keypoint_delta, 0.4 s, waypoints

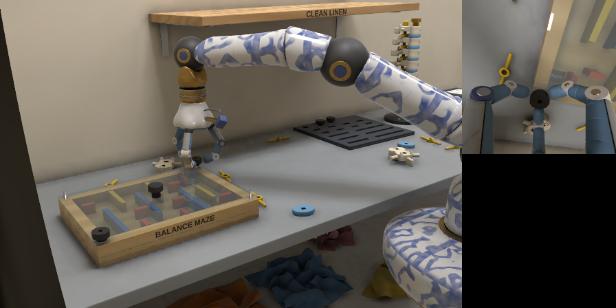R -93 381 1084, -1 100 0, -96 -1 -27, 34, tips 0 -25 132, 22 13 132, -22 12 132. Base. Camera 433, -1 32 95, 100 3 0

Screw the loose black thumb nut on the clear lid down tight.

R500500500463500533536500468t500500500i500500500m500500500 B500500500
